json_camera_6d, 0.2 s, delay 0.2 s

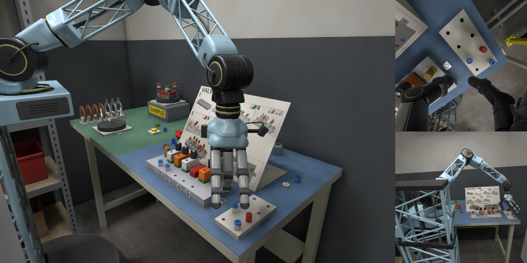R 72 129 644, -1 95 31, -1 31 -95, 27, tips 0 -26 176, 30 125 156, 0 24 178, -30 125 157. Base. Camera 443, 0 -94 -35
{"arm": {"position": [0.072, 0.129, 0.644], "rotation": [1.000, 0.009, -0.010, -0.012, 0.306, -0.952], "gripper": 0.027, "thumb": [0.000, -0.026, 0.176], "index": [0.030, 0.125, 0.156], "middle": [0.000, 0.024, 0.178], "ring": [-0.030, 0.125, 0.157]}, "base": [0.000, 0.000, 0.000]}

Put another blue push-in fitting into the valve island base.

{"arm": {"position": [0.098, 0.154, 0.628], "rotation": [0.999, 0.014, -0.046, -0.049, 0.304, -0.951], "gripper": 0.027, "thumb": [0.000, -0.026, 0.176], "index": [0.030, 0.124, 0.157], "middle": [0.000, 0.024, 0.178], "ring": [-0.030, 0.125, 0.157]}, "base": [0.000, 0.000, 0.000]}
